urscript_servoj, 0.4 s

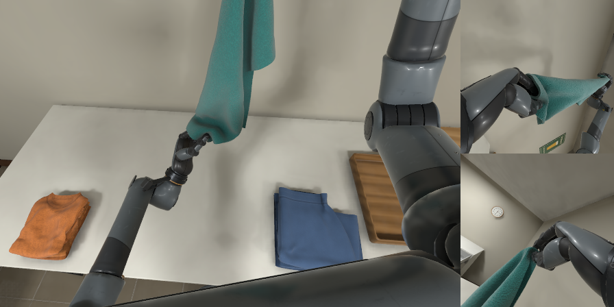R joints 55 32 14 102 101 -80 -18, 560 -114 1631, 18 78 -60, 14 59 80, 0, tips 19 45 121, 25 62 126, 6 55 124, -13 51 121. L joints 1 8 -14 81 152 -55 -26, 500 -3 1200, -6 -79 61, -99 0 -11, 0, tips 16 -43 121, 24 -56 124, 6 -56 123, -13 -52 121. Torso joints 927. Base. Head -9 56. Camera 121 -11 1670, 55 -9 -83, -16 -99 0
servoj([0.9542, 0.5665, 0.2456, 1.7808, 1.7665, -1.3900, -0.3135]) # right
rq_move(255) # right
set_thumb([0.019, 0.045, 0.121]) # right
set_index([0.025, 0.062, 0.126]) # right
set_middle([0.006, 0.055, 0.124]) # right
set_ring([-0.013, 0.051, 0.121]) # right
servoj([0.0219, 0.1431, -0.2517, 1.4051, 2.6558, -0.9682, -0.4512]) # left
rq_move(255) # left
set_thumb([0.016, -0.043, 0.121]) # left
set_index([0.024, -0.056, 0.124]) # left
set_middle([0.006, -0.056, 0.123]) # left
set_ring([-0.013, -0.052, 0.121]) # left
set_torso([0.927])
set_base([0.000, 0.000, 0.0000])
set_head([-0.1566, 0.9788])

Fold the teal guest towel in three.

servoj([0.8643, 0.5966, 0.3173, 1.8189, 1.7926, -1.4264, -0.3379]) # right
set_thumb([0.022, 0.070, 0.107]) # right
set_index([0.023, 0.037, 0.116]) # right
set_middle([0.006, 0.047, 0.119]) # right
set_ring([-0.013, 0.050, 0.121]) # right
servoj([0.0760, 0.2271, -0.2612, 1.4773, 2.5304, -0.9512, -0.3044]) # left
set_thumb([0.021, -0.069, 0.107]) # left
set_index([0.023, -0.039, 0.116]) # left
set_middle([0.006, -0.048, 0.120]) # left
set_ring([-0.013, -0.053, 0.121]) # left
set_base([0.000, 0.000, 0.0001])
set_head([-0.1562, 0.9769])
